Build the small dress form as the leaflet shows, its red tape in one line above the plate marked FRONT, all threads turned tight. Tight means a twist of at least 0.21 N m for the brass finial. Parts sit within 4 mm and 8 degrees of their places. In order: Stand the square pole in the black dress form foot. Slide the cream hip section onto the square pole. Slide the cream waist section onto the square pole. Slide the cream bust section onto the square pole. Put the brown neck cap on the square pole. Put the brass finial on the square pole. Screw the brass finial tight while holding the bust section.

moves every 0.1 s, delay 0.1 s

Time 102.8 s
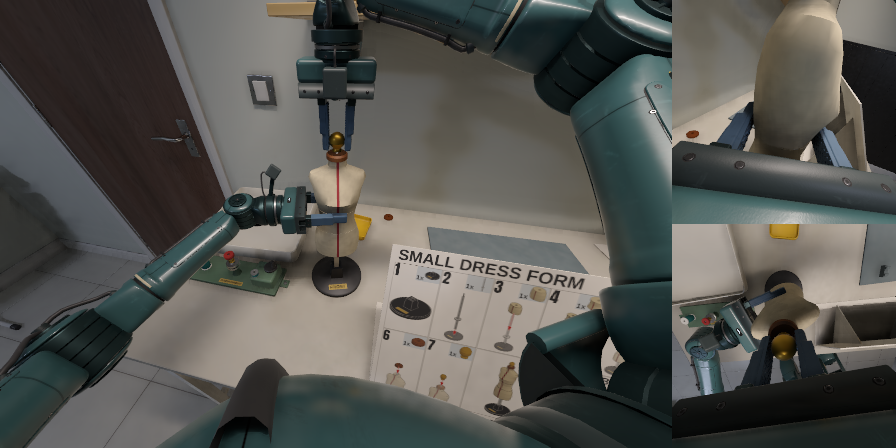C542 R502541349500600500598500481028e567505318 L505573348600500509509500400063e416580277 E484541

R500500500500558500500
R500500500500558500500e499488494 L500500501
R500500500500558500500
R500500500500558500500
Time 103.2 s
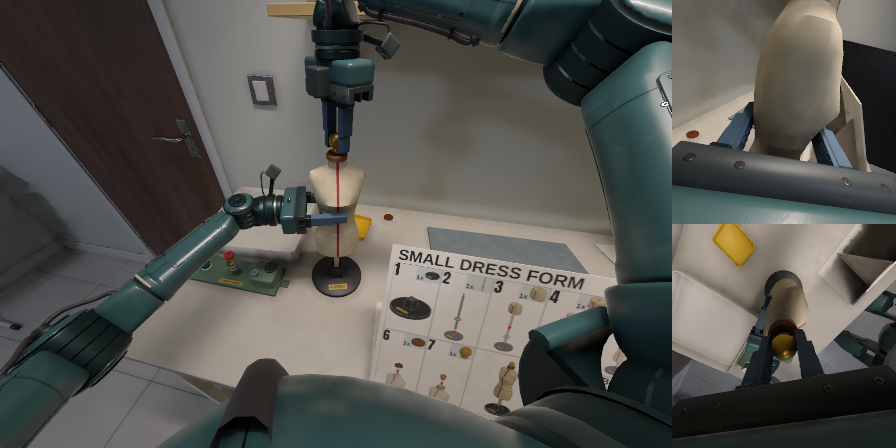C542 R502541349500600500551500414027e567502316 L505573348600500509509500400063e416580277 E484541

R500500500500558500500
R500500500500558500500
R500500500501558500500e498488493
R500500500501557500500
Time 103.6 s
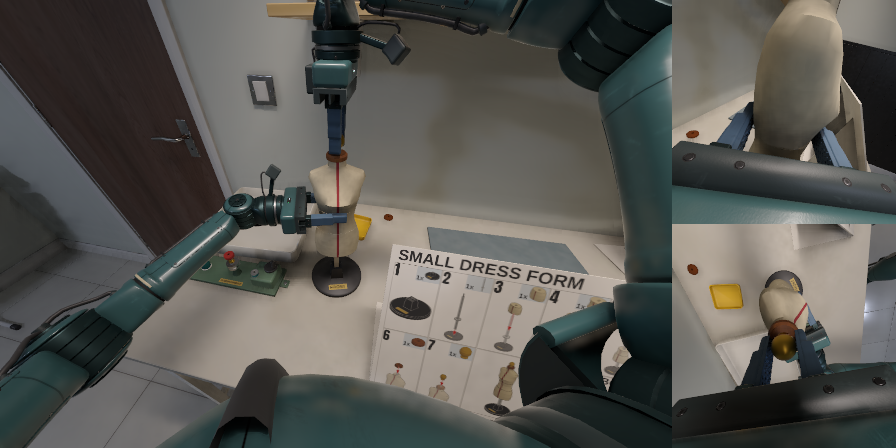C542 R502541349500600499470499404027e567498314 L505573349600500509509500400063e416580277 E484541

R500500500500557500500
R500500500500558500500
R500500500500558499500e495487491
R500500500500558499500
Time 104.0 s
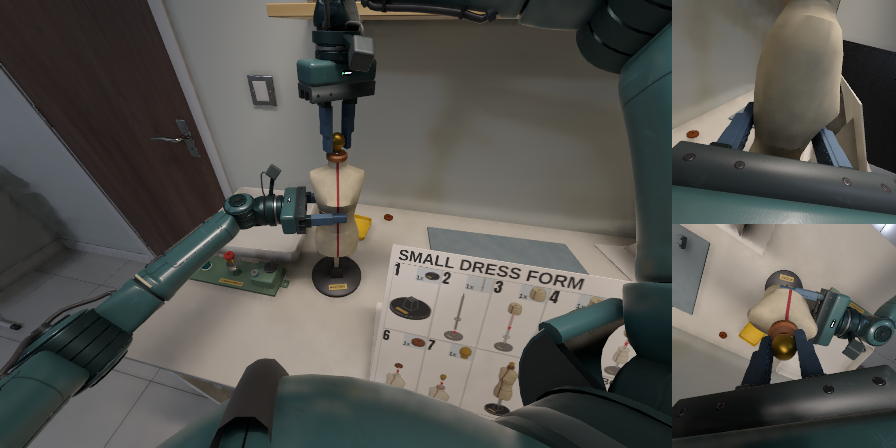C542 R502541349499600500414499448027e566494311 L505573349600500509509500400063e416580277 E484541

R500500500501558500500
R501500500501558500500
R501500500500558500500e494487489
R500500500500558500500e495493494
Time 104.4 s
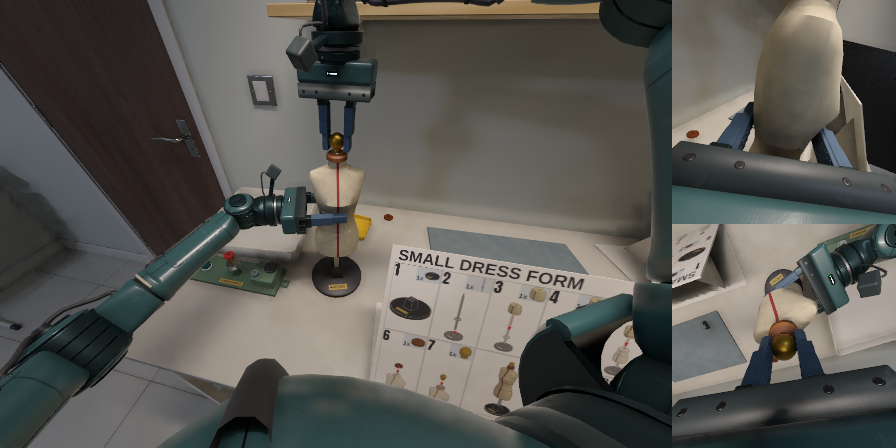C542 R502541349500600501408499539027e564489308 L505573349600500509509500400063e416580277 E484541

R500500500500558500500e497497498
R500499500500558500500e500500500
R501499500500558500500
R500499500501558500500
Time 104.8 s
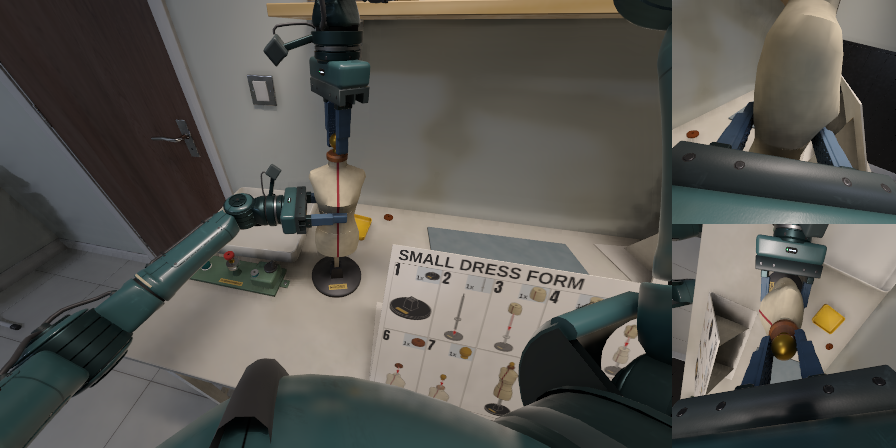C542 R502541349500600500467500594027e563487306 L505573348600500509509500400063e416580277 E484541

R500499500501554500500
R500499500501535500500
hold
R500499500500502500500
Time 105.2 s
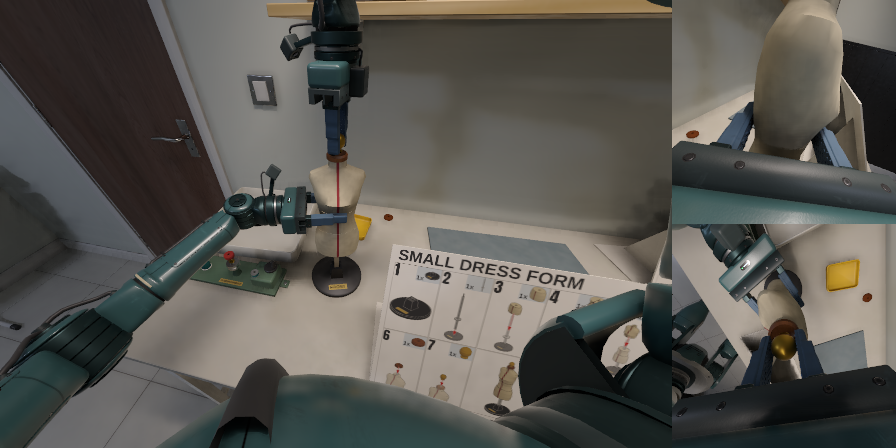C542 R502541349500600500536500593027e561484303 L505573348600500509509500400063e416580277 E484541

R500499500
R500499500500496500511
R500499500500477500500
R500500500500456500500
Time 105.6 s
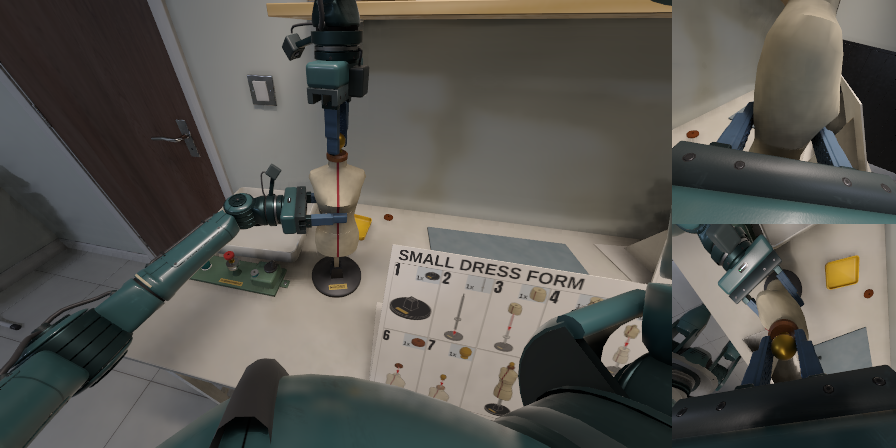C542 R502541349500600500536500593031e561484303 L505573349600500509509500400063e416580277 E484541

R500501500500444500500
R500501500500442500500
R500500500500443500500
R500500500500443500500e504510508
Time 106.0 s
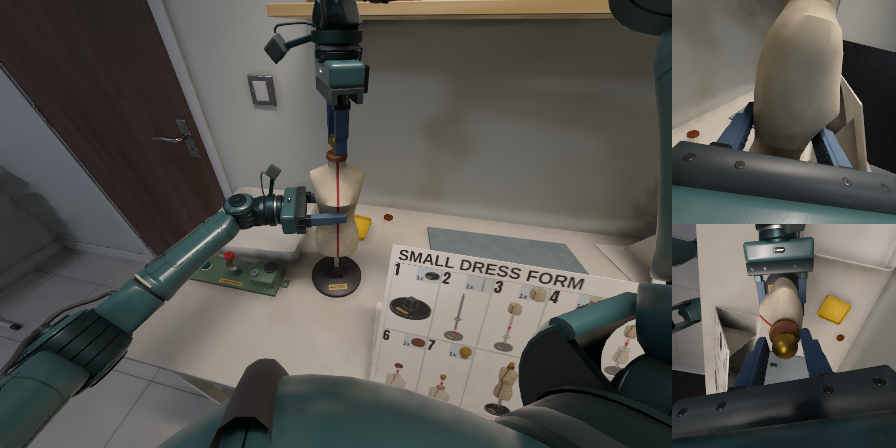C542 R502541349500600500466500594038e564488307 L505573349600500509509500400063e416580277 E484541

R500500500500442499500
R500500500500442499500
R500500500499442500500
R500500500499442500500e503510507
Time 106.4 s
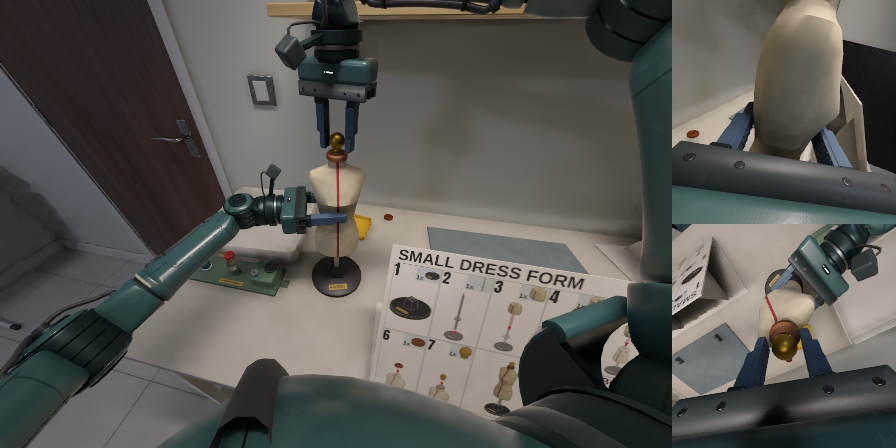C542 R502541349500600500407500538038e566493311 L505573349600500509509500400063e416580277 E484541

R500500500500442500500
R499500499500442500500
R499501500500442500500
R500501500500443500500e501508505
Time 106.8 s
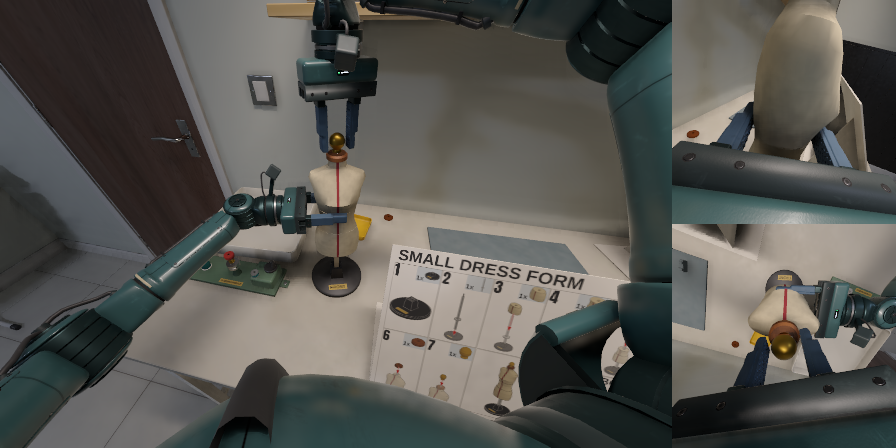C542 R502541349500600500410500457038e567498314 L505573349600500509509500400063e416580277 E484541

R500500500500443500500
R500499500500442500500
R500500500499442500500
R500500500499442500500
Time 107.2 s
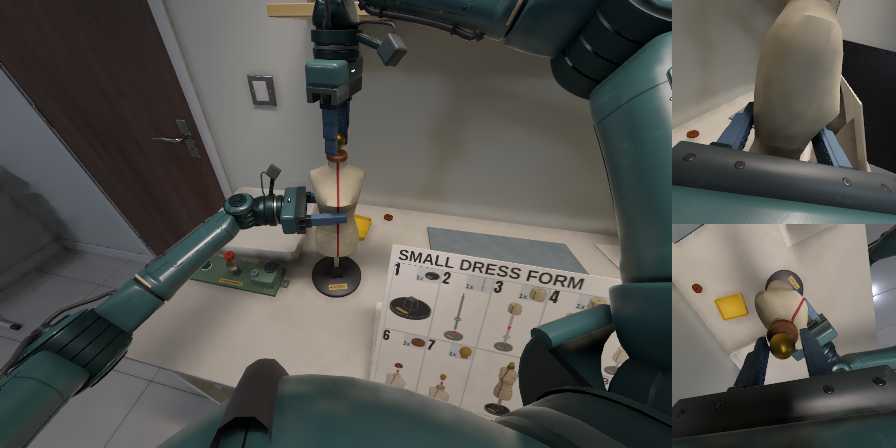C542 R502541349500600500472500404038e567502316 L505573349600500509509500400063e416580277 E484541

R500500500500442500500e499506504
R500500500500442500500
R500500500500442500500
R500501500500443500500
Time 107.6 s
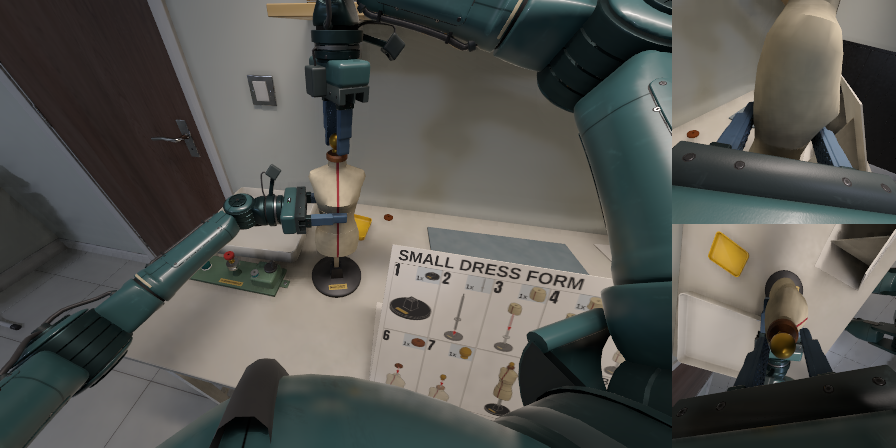C542 R502541349500600500552500415038e567505318 L505573349600500509509500400063e416580277 E484541

R500501500500443500500e499501501
R500500500500442500500e500496498
R500499500500442500500
R500500500500442500500e499500500
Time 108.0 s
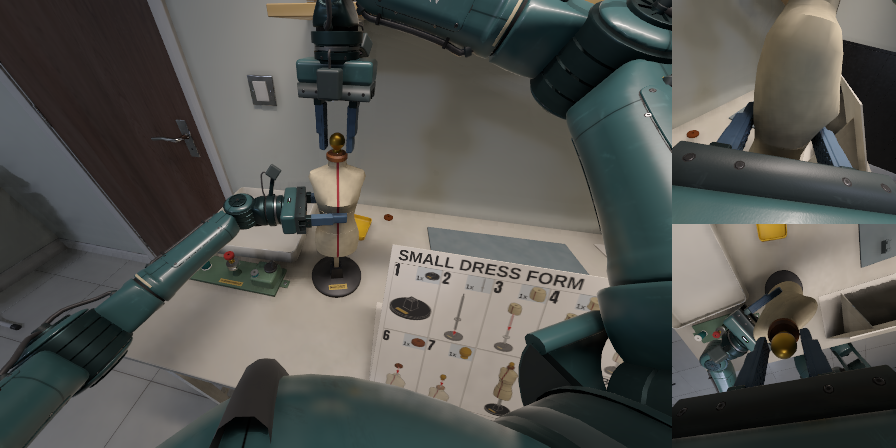C542 R502541349500600500598500481038e567506319 L505573349600500509509500400063e416580277 E484541

R500500500500442500500e500498499
R500500500500450500462
R500500500500489499500
R500500500500531499500
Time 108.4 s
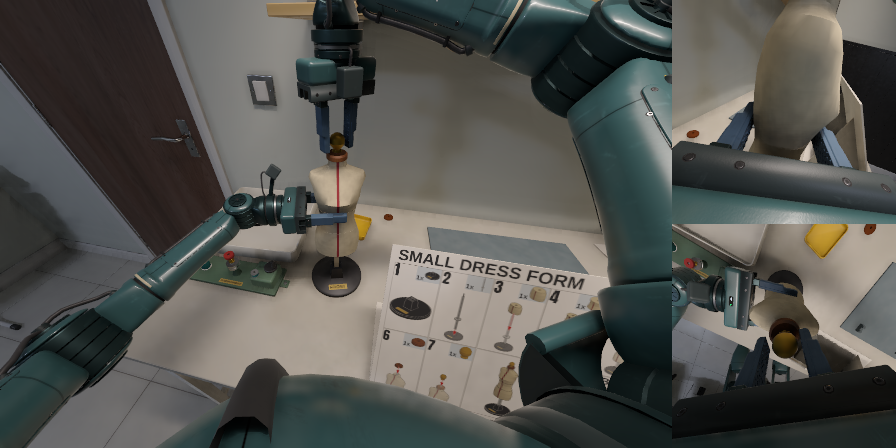C542 R502541349500600500582500557034e567507319 L505573349600500509509500400063e416580277 E484541

R499500500500553500500e500490495
R500500500501557500500
R500500500501558500500
R500500500500558500500
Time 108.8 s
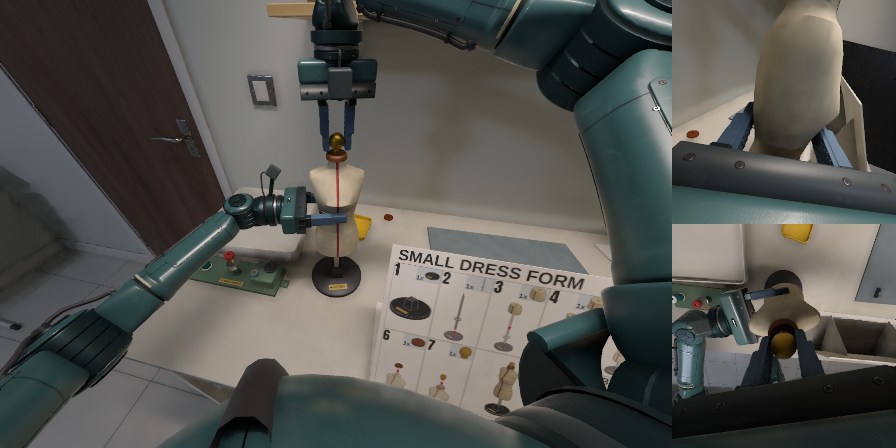C542 R502541349500600500600500502027e567504317 L505573349600500509509500400063e416580277 E484541

R500500500500558500500e500490494
R500500500500558500500
R500500500501558500500
R500500500501558500500
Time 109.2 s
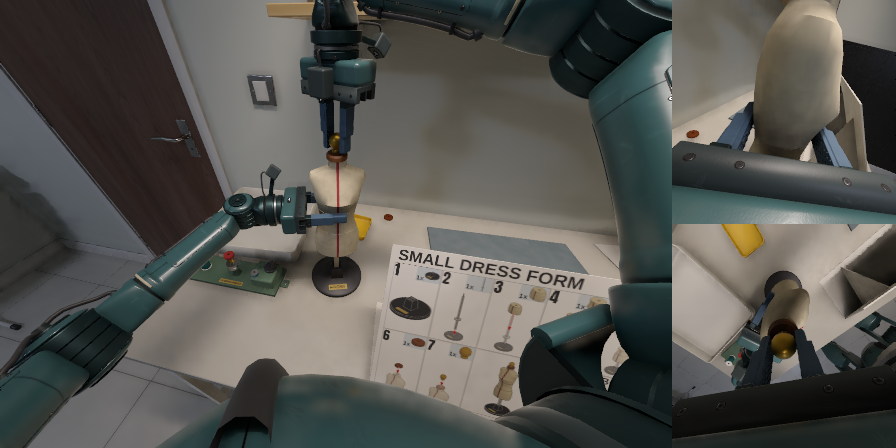C542 R502541349500600500575499434027e567500315 L505573349600500509509500400063e416580277 E484541

R500500500501558500500e500489493
R500500500501558501500
R500500500501558501500
R500500500501558500500e498489492
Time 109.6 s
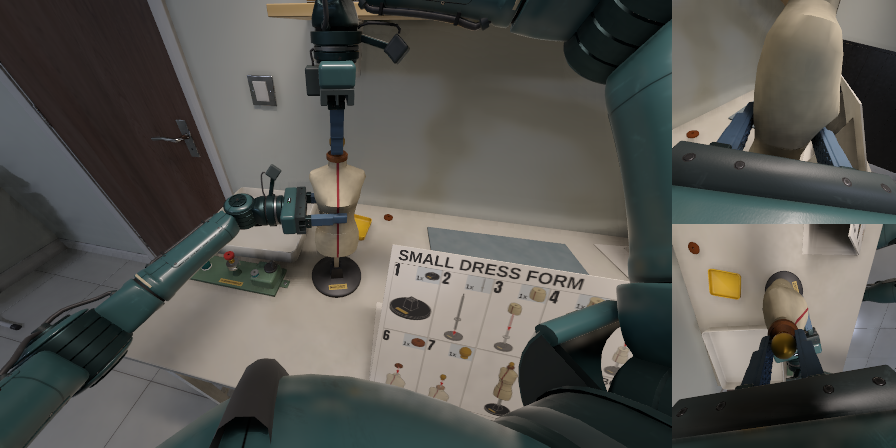C542 R502541349500600500501500400027e566497313 L505573348600500509509500400063e416580277 E484541

R500500500500558500500
R500500500500557500500
R501500500500557500500e496487490
R501500500500558500500
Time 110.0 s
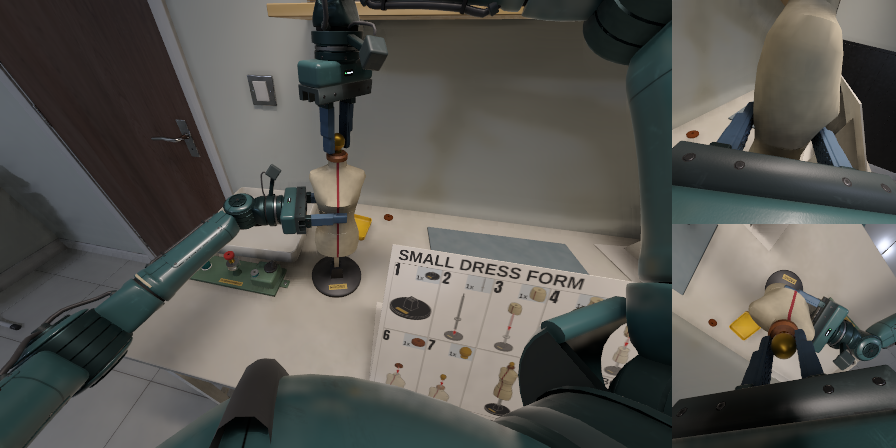C542 R502541349500600500420500440027e566492310 L505573348600500509509500400063e416580277 E484541

R500500500500558500500
R500499500500558499500
R500499500500558499500e497495496
R500499499501558500500e500500500
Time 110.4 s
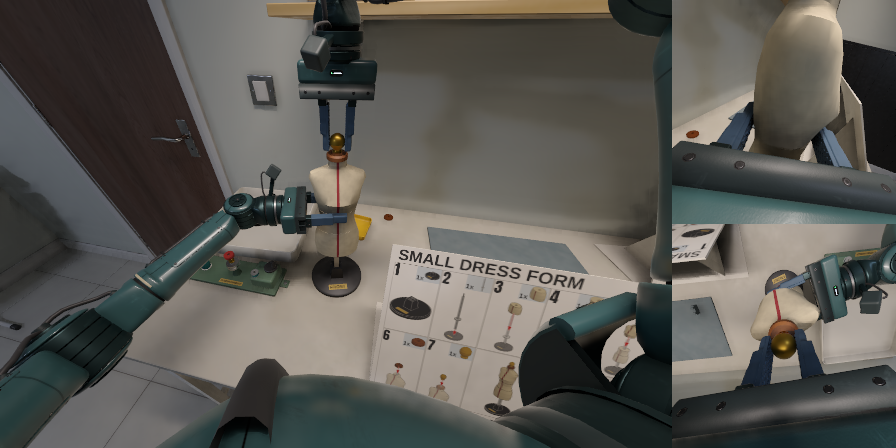C542 R502541349499600500402499519027e563487306 L505573348600500509509500400063e416580277 E484541

R501499500501558500500e501500500
R500499500500557500500e500500500
R500499500500558500500
R500499499500558500500
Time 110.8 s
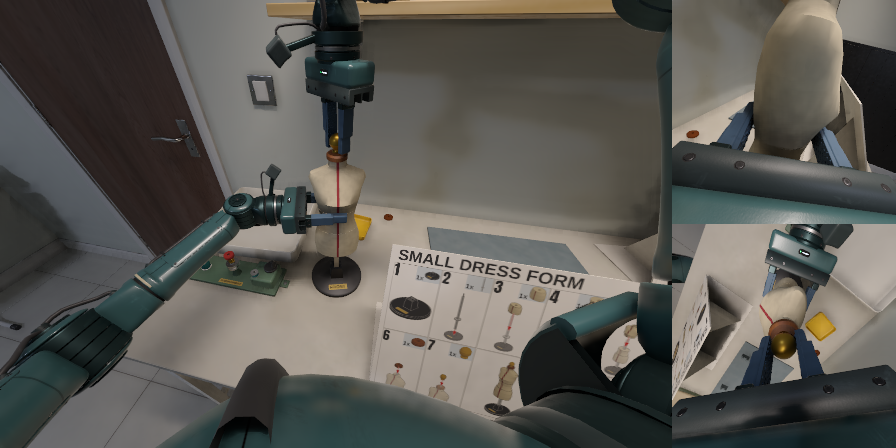C542 R502541349500600500440500580027e563487306 L505573348600500509509500400063e416580277 E484541

R500499499501558500500
R500499500501554500500
R500499500501535500500
hold
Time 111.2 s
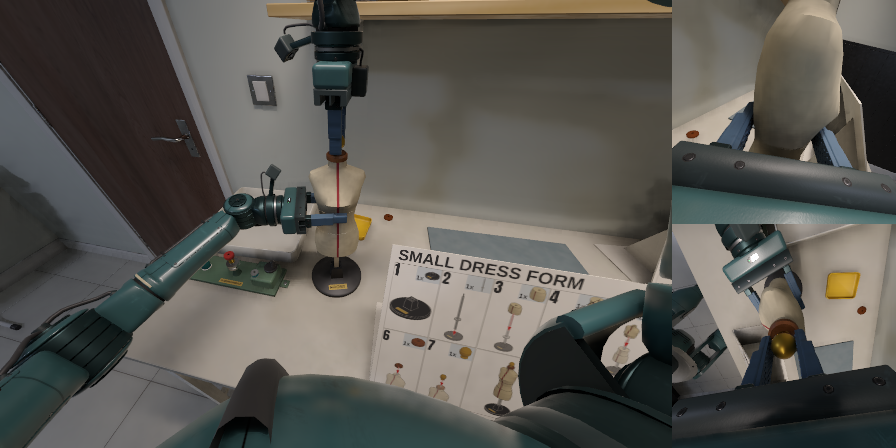C542 R502541348500600500527500596027e561484303 L505573348600500509509500400063e416580277 E484541

R500499500500502500500
hold
R500499500
R500499500500496500511
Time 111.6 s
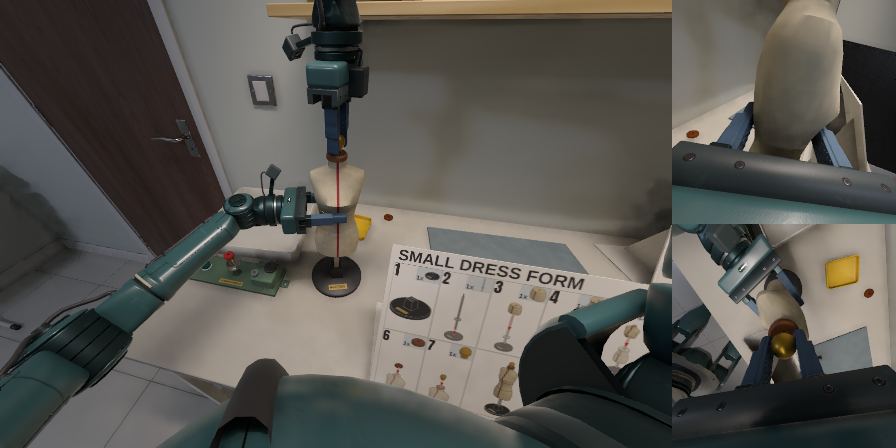C542 R502541349500600500538500592027e560483302 L505573349600500509509500400063e416580277 E484541

R500499500500477500500
R500500500500456500500
R500501500500445500500
R500501500500442500500
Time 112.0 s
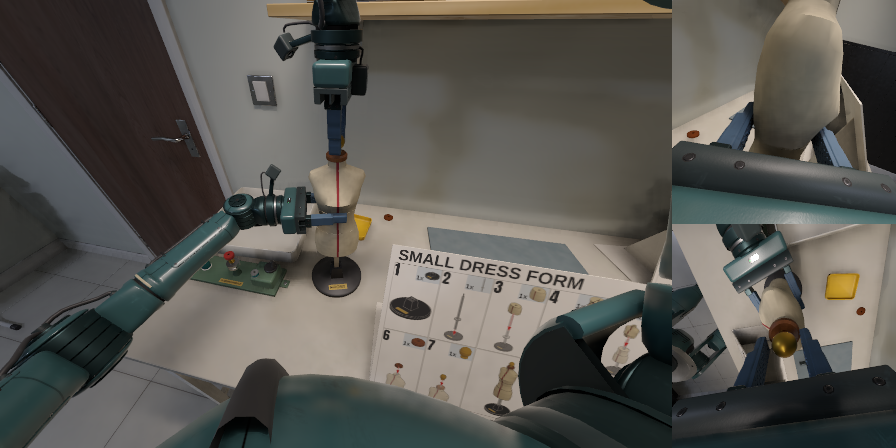C542 R502541349500600500507500600038e562485304 L505573349600500509509500400063e416580277 E484541

R500500500500442500500e506510509
R500500500499442500500
R499500500499442500500
R500500500500442500500
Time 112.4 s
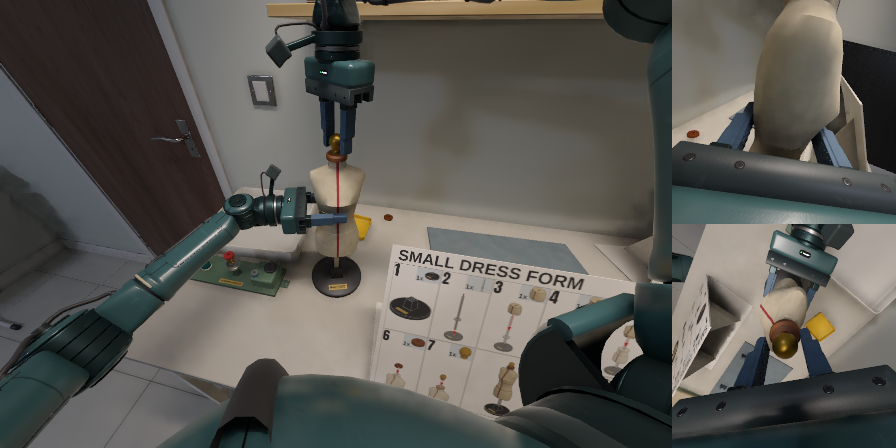C542 R502541349500600500439500579038e565490308 L505573349600500509509500400063e416580277 E484541

R500500500500443500500
R500500500500443500500e502509506
R500500500500442500500
R500500500500442500500
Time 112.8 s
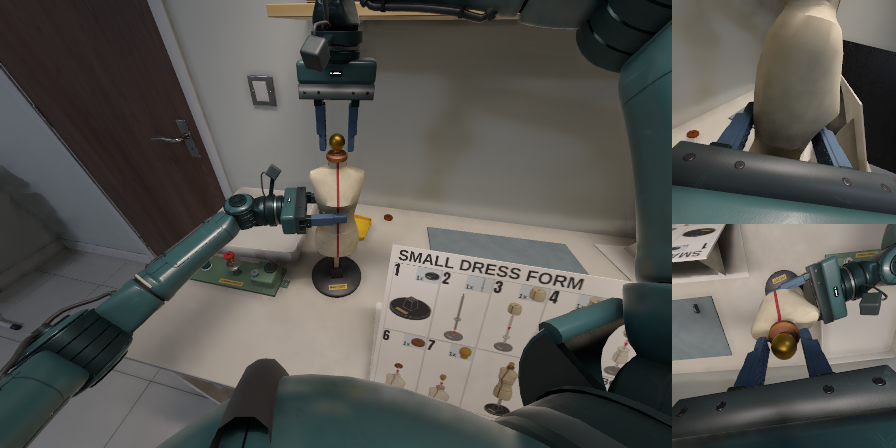C542 R502541349500600500400500497038e566495312 L505573349600500509509500400063e416580277 E484541

R500501500500442500500
R500500500500443500500
R500500500500442500500e501507505
R500500500500442500500
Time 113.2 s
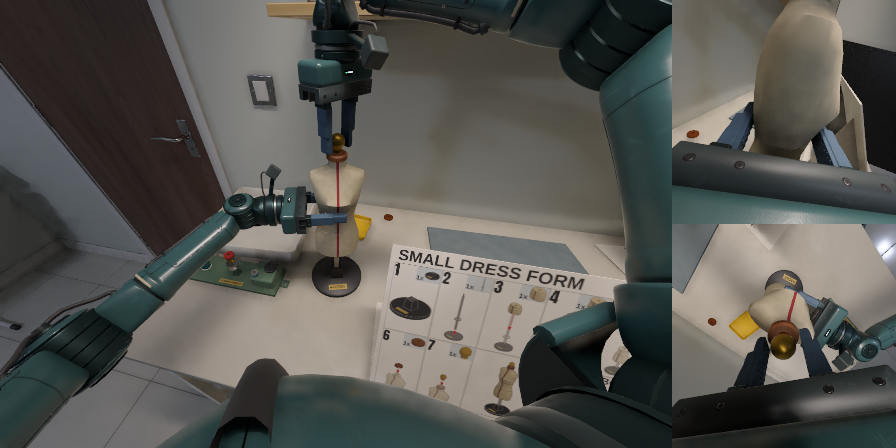C542 R502541349500600500435500424038e567499315 L505573349600500509509500400063e416580277 E484541

R500500500500442500500
R500500499500442500500
R499500500500442500500
R499500500500443499500e498507503
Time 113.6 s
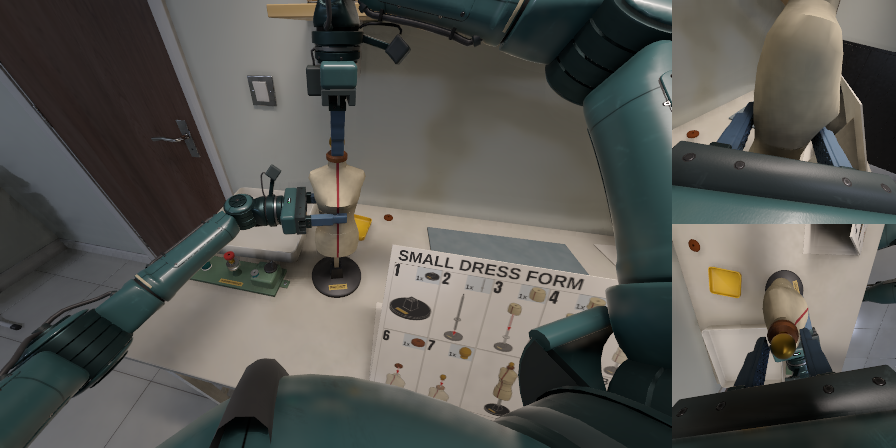C542 R502541349500600500513500401038e567503317 L505573349600500509509500400063e416580277 E484541

R500501500500443499500
R500500500500442500500
R500500500499442500500e499506504
R500500500499442499500e499498499
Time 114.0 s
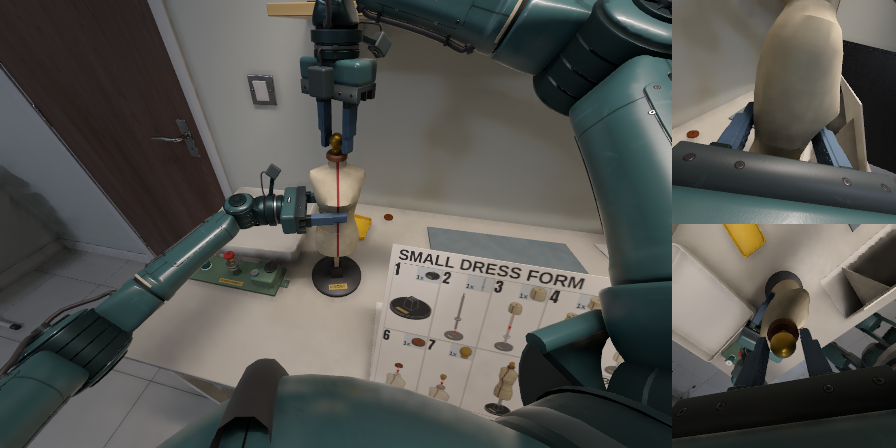C542 R502541349500600500582500443038e567506319 L505573349600500509509500400063e416580277 E484541

R500500500500442500500
R500500500500442500500e500503501
R500500500500443500500
R500500500500450500462
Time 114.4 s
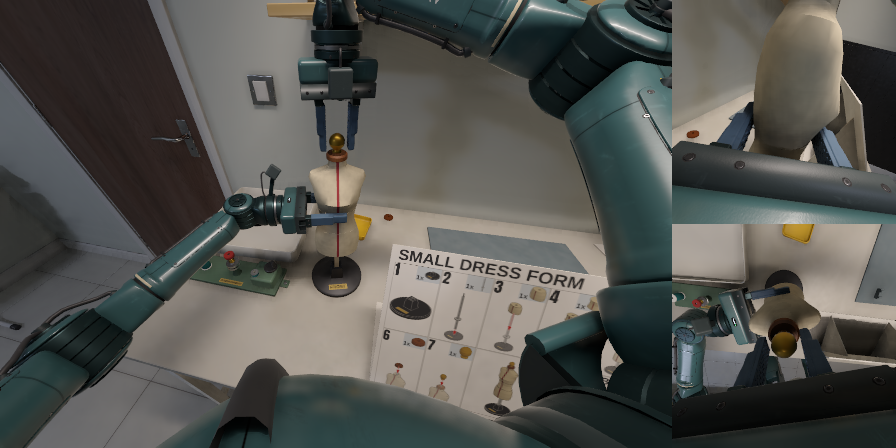C542 R502541349500600500597500523038e567507319 L505573349600500509509500400063e416580277 E484541

R500500500500488500500
R500500500500531500500
R500500500500553500500e500490496
R500500500500558500500
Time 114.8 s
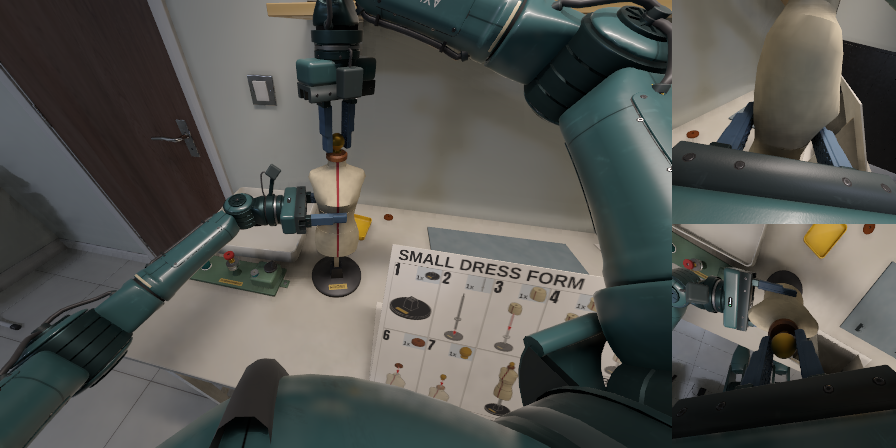C542 R502541349500600500591500542028e567508320 L505573349600500509509500400063e416580277 E484541

R500500500500558500500
R500500500500558500500
R500500500500558500500e500490495
R500500500500558500500
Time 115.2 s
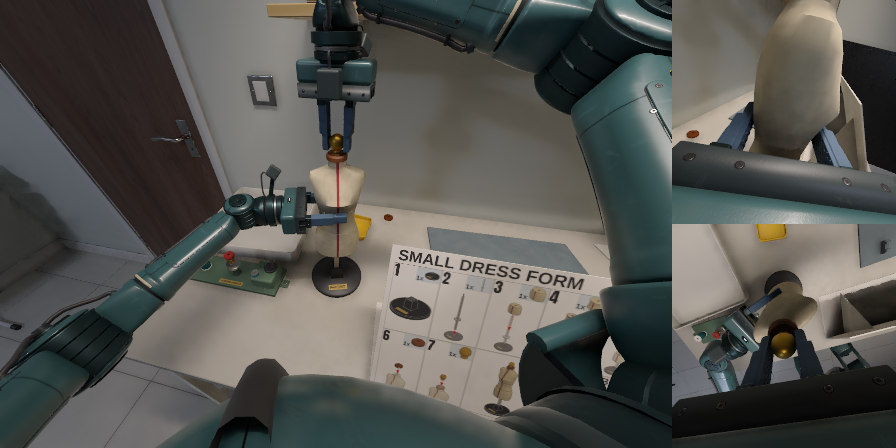C542 R502541349500600500592500461027e567505318 L505573349600500509509500400063e416580277 E484541

R500500500501558500500
R500500500501558500500
R500500500500558500500e500490493
R500500500500558500500
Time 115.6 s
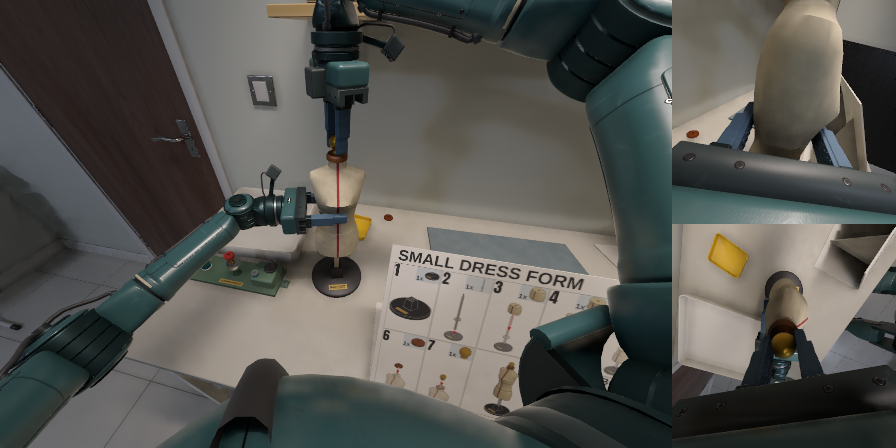C542 R502541349500600500532500405027e567501316 L505573349600500509509500400063e416580277 E484541

R500500500501558500500
R500499500501557500500
R500499500501557500500e499488492
R500499500501558500500
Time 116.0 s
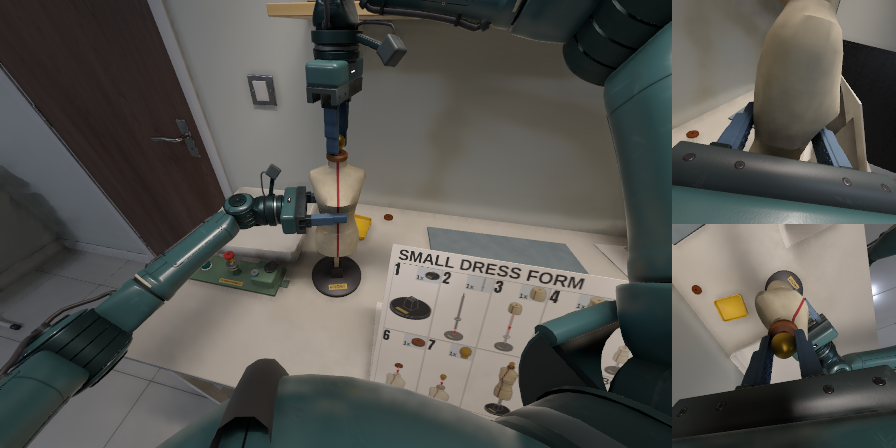C542 R502541349500600500452499412027e567497313 L505573348600500509509500400063e416580277 E484541

R500499499501558500500
R500499500500558500500
R500499500500558500500e495487490
R500499500500558500500
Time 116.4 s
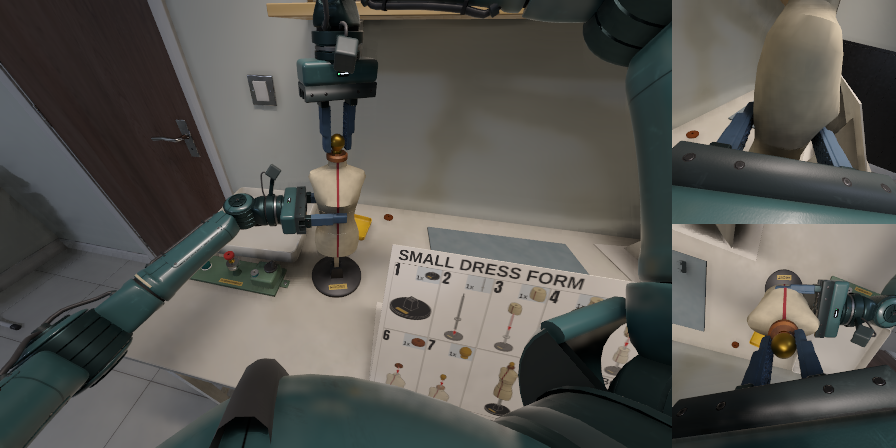C542 R502541349499600500403499477027e566493310 L505573348600500509509500400063e416580277 E484541

R500499499500558500500
R500499500500558500500
R501499500500558500500e497494495
R500499500500558500500e499498499
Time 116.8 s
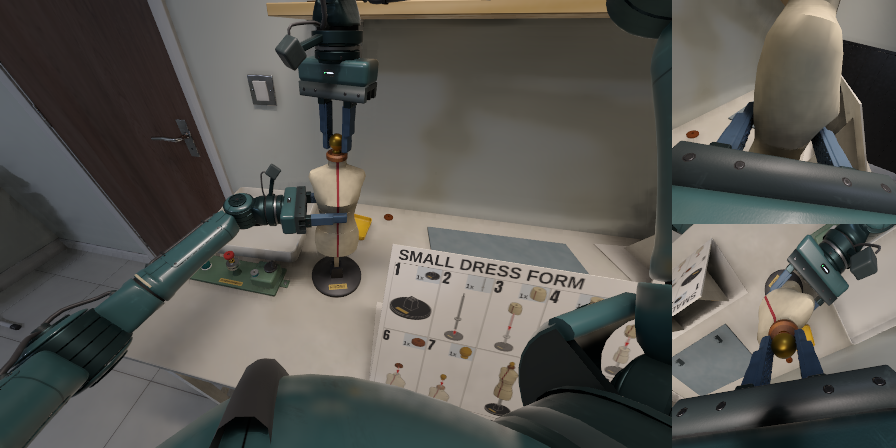C542 R502541349500600500418500557027e564488306 L505573348600500509509500400063e416580277 E484541

R500499500500557500500e499498499
R500499500501558500500
R500499499501558500500
R500499500501554500500
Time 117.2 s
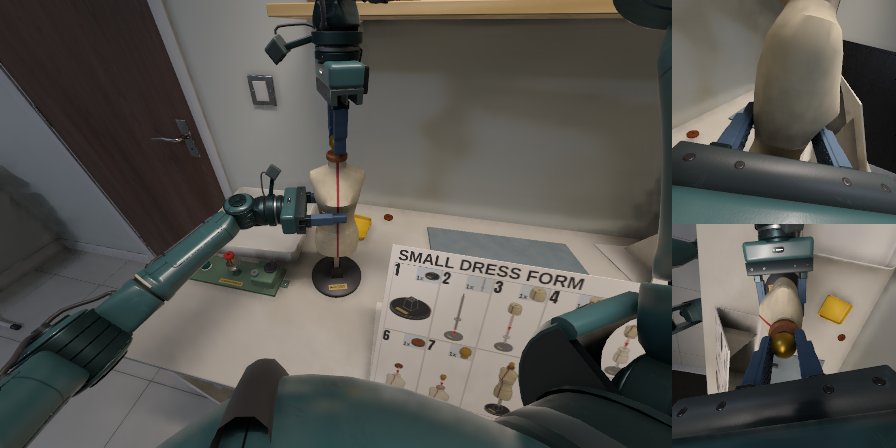C542 R502541349500600500487500599027e563486305 L505573348600500509509500400063e416580277 E484541

R500499500500535500500
hold
hold
hold
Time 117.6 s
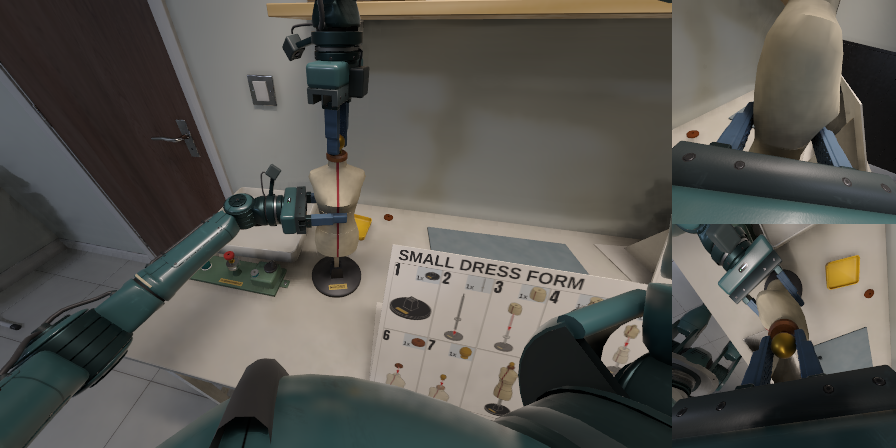C542 R502541349500600500538500592027e561484303 L505573349600500509509500400063e416580277 E484541

R500499500500477500511
R500499500500454500500
R500499500500443500500
R500501500500442500500
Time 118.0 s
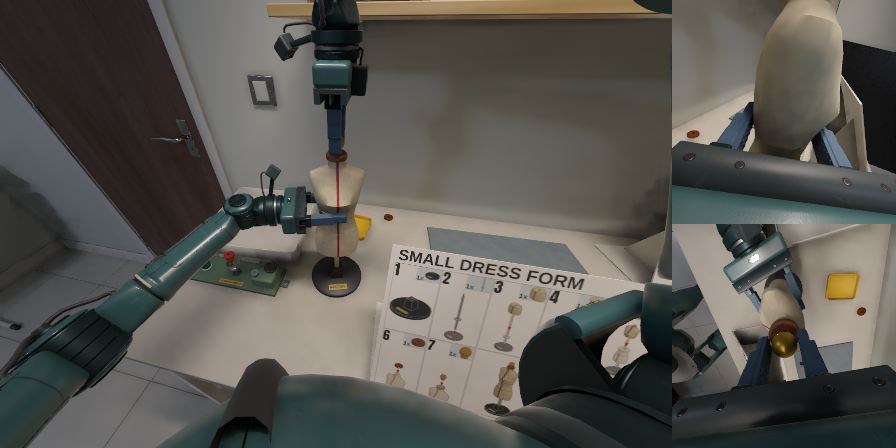C542 R502541349500600500507500600037e562485305 L505573349600500509509500400063e416580277 E484541

R500501500500442500500
R500501500500442500500
R500500500500442499500e503509507
R500500500500442499500
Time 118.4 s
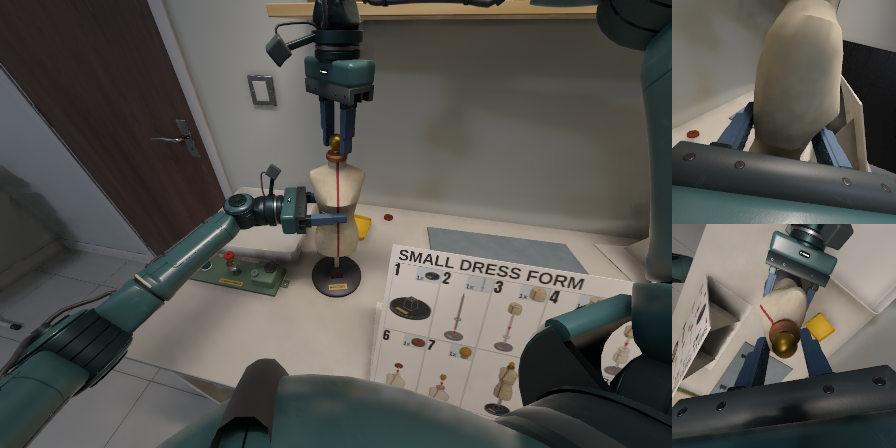C542 R502541349500600500439499579038e565491309 L505573349600500509509500400063e416580277 E484541

R500500500500443500500
R500500500499443500500
R500500500499442500500
R499500500500442500500e502509505
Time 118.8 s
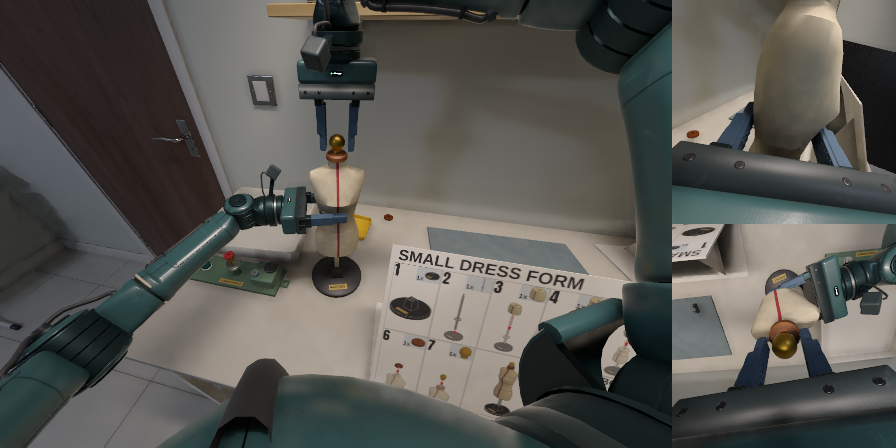C542 R502541349500600500400500497038e566495312 L505573349600500509509500400063e416580277 E484541

R500500500500442500500
R500500499500442500500
R500500500500443500500
R500500500500442500500e501508505
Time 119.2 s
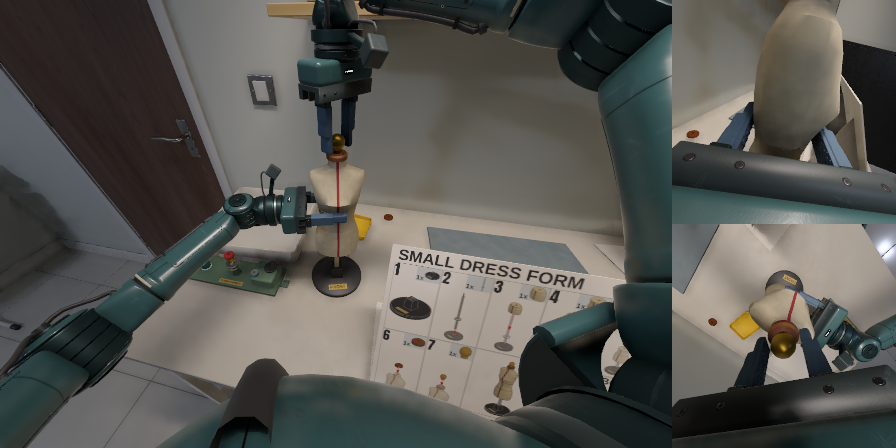C542 R502540349500600500435500424038e567499315 L505573349600500509509500400063e416580277 E484541

R500500500500442500500
R500500500500442500500
R500501500499443500500
R500500500500442500500e499506504
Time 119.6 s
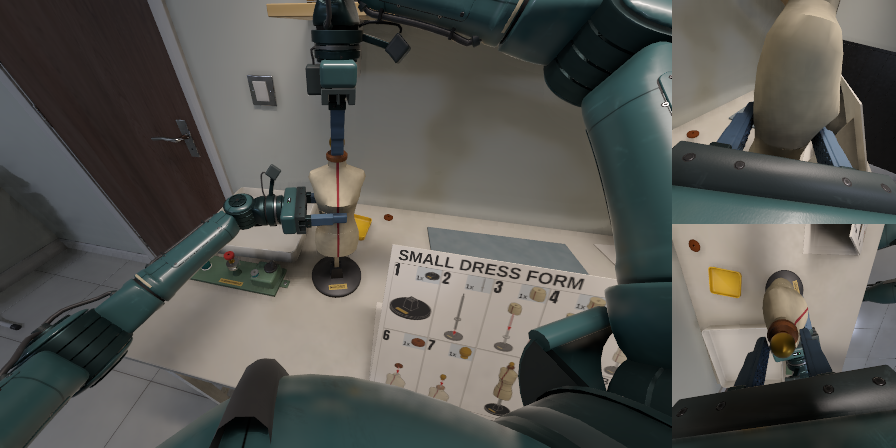C542 R502541349500600500503500400038e567504317 L505573349600500509509500400063e416580277 E484541

R500500500500442500500
R500500500500442500500
R500501500500442499500e498505502
R500500500500442499500e499498499
